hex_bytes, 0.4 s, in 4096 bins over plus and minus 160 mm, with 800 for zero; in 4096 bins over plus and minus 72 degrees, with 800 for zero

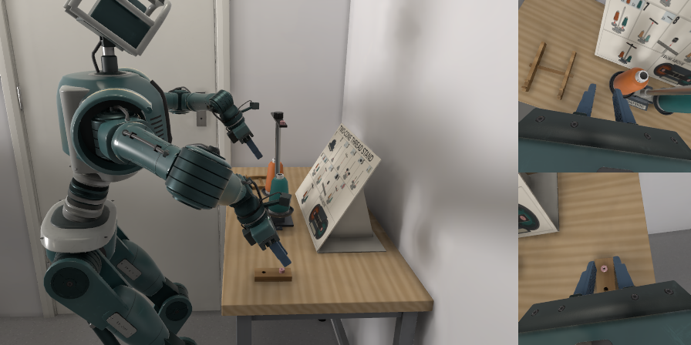R 64 534 924, 54 84 8, 15 -1 -99, 32. L -2 416 1391, 55 83 11, 20 0 -98, 32. Base. Camera 594, 0 33 94, 100 -1 0

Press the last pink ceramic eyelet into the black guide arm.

7BE7C47FD8138017F2B5E8166E39558137FE7D8B66800800800
